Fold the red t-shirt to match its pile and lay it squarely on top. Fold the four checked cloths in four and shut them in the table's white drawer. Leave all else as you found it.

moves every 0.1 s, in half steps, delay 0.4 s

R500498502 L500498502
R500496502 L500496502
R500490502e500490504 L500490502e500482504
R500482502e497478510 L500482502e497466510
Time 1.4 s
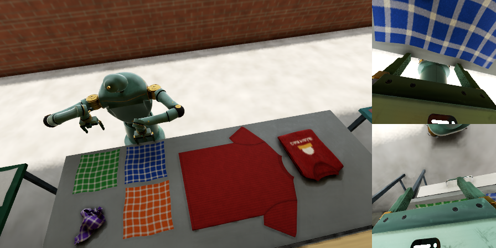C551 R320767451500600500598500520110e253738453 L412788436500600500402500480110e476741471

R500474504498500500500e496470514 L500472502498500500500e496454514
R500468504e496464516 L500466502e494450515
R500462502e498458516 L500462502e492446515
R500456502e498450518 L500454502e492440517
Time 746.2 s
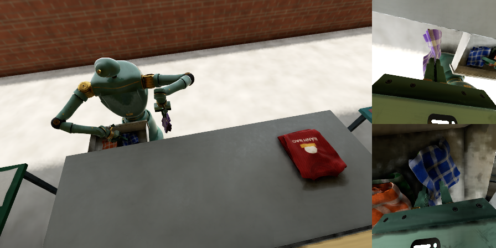C551 R360817458561579509578439513027e260746455 L451750465500600499401500486003e495710521

R474448495494500532508
R480442498497500528500
R484440498497500526504
R486438498497500522500
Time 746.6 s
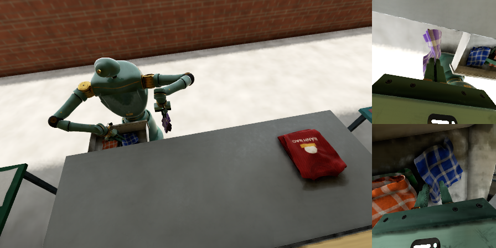C551 R353810457547588506587452514027e259737453 L451750465500600499401500486003e495710521

R488436497498500520505
R488434497498500520500
R488436499498500518500
R488442499498508516500
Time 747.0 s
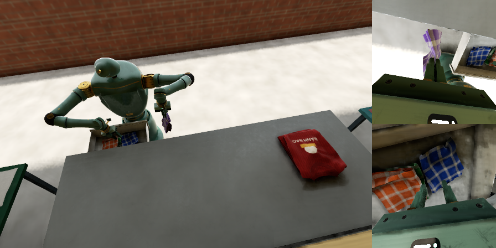C551 R349797457531595504594469515039e263726449 L451750465500600499401500486003e495710521

R486452496498516514503
R483460494501524510500
R479464492501528506500
R473466491501530506500
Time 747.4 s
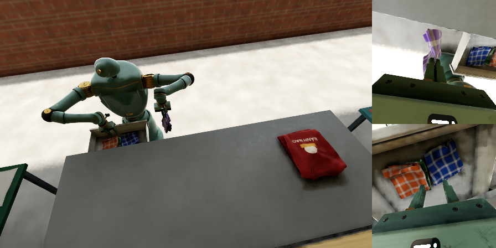C551 R347786456520598503597479515044e266715448 L451750465500600499401500486003e495710521

R467466488503532506500
R461464485503532506500
R457466485501532506500
R454464483501532508500
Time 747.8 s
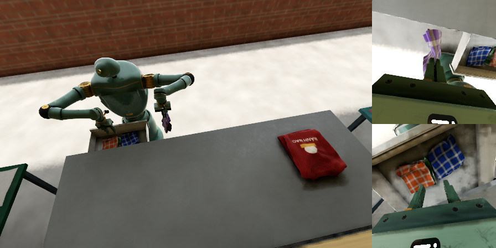C551 R343777455514599500599486497047e264709450 L451750465500600499401500486003e495710521

R452464480501532508503
R448466480501530506500
R446466480501530506500
R446466480501530508500
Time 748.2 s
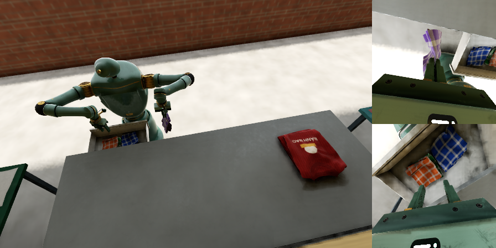C551 R335770452510599499596490474047e257706455 L451750465500600499401500486003e495710521

R446466480501528508500
R446468480501528506500
R446470480501526506500
R456474483501522506500
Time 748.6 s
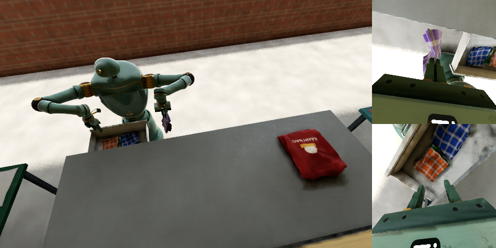C551 R324763448506600499588494453050e250704462 L451750465500600499401500486003e495710521

R467480488502516504500
R483490494
R494496497500502502500
R500500500
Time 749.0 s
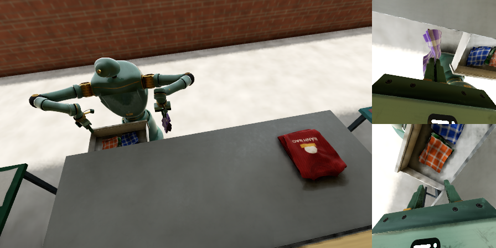C551 R313757444502600500578499437050e244703469 L451750465500600499401500486003e496710521

hold
hold
hold
L486498500
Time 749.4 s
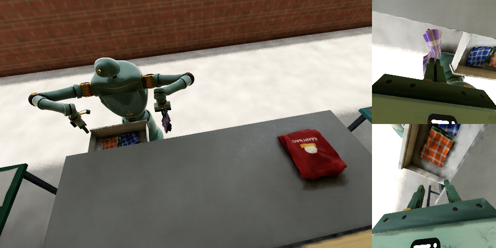C551 R310755443500600500574500433050e243703469 L451750465500600499401500486003e495710521

L470498499
L450500496
L438500495
L432500496500498502500
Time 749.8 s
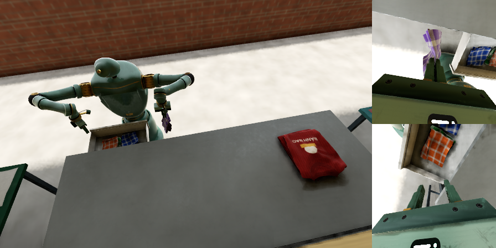C551 R310755443500600500574500433050e243703469 L450750465500600499401500486003e495710520

L432498496
L432498496
L432500496
L430500496500498500500
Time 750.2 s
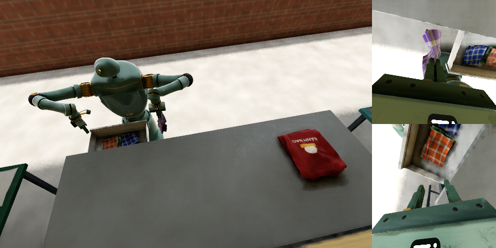C551 R310755443500600500574500433050e243703469 L436750464501600500401500485003e492706512

L430500496
L432500496
L432502498500498502500
L432504498
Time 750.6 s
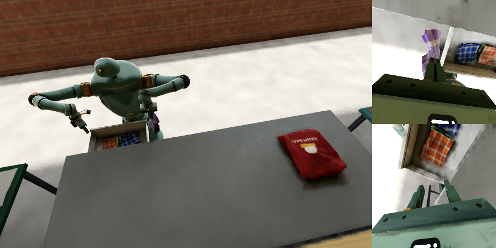C551 R310755443500600500574500433050e243703469 L424750463501600500401501484003e486701501

L434506498500498502500
L437516503500498502500
L443530506
L453546507500498502500
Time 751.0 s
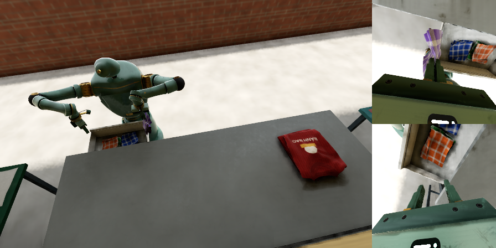C551 R310755443500600500574500433050e243703469 L409751463501600500401501483003e476696490

L465556506
L479562506498498500500
L491566505498498500500
L497568506e502550482
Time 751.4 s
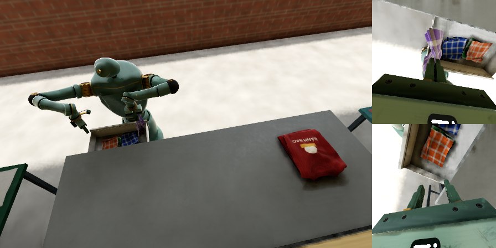C551 R310755443500600500574500433050e243703469 L397757463500600500402500482003e467696481

L500564504e502554484
L500552502e501542488
L500538502
L500520500
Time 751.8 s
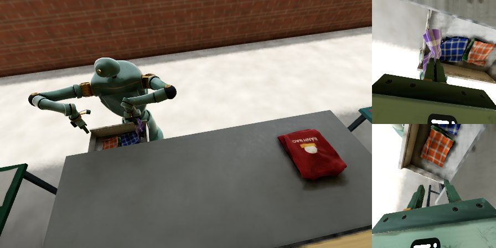C551 R310755443500600500574500433050e243703469 L394771464501600500402501481003e465704476

hold
hold
L500498502
hold
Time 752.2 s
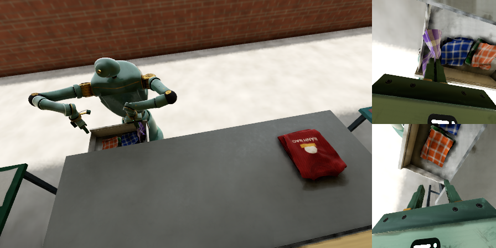C551 R310755443500600500574500433050e243703469 L394779464500600500402500481003e465711474

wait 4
L502508500
L502518502
L504528502
L502534502
L498536500500500498500
